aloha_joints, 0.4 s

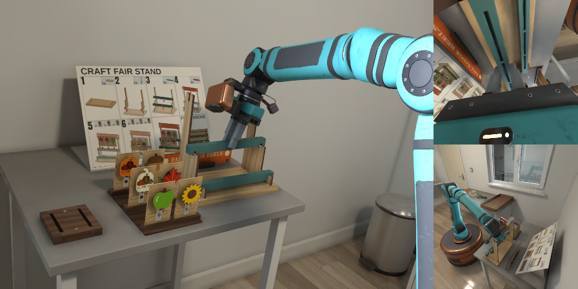R joints -12 15 90 20 79 -105, 760 220 130, -13 32 -94, -93 -37 0, 19. Camera -310 552 518, 91 -25 -33, -22 -97 13
[-0.203, 0.262, 1.570, 0.348, 1.381, -1.824, 0.18]

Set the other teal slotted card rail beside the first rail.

[-0.203, 0.268, 1.585, 0.350, 1.362, -1.831, 0.00]
